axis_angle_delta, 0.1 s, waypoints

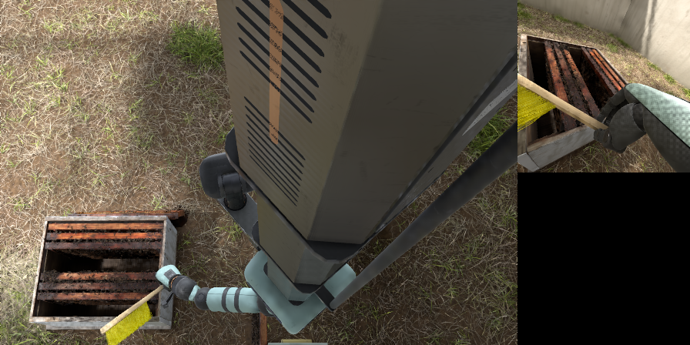R 375 278 358, -1 20 -98, 100 2 0, 12, tips 16 32 124, 22 59 125, 5 58 125, -12 57 121, -30 55 109. Base. Camera -94 161 2261, 29 -22 -93, -65 -76 -2

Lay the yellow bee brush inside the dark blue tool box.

position: -0.3 -0.4 9.7; rotation: 0.95 0.12 0.28 12.6; gripper: 0.0; thumb: 0.5 3.6 -1.8; index: -0.2 -2.1 -0.9; middle: 0.0 -1.1 -0.5; ring: 0.0 -0.3 -0.1; little: 0.0 -0.2 -0.1
base: 0.0 0.0 0.0
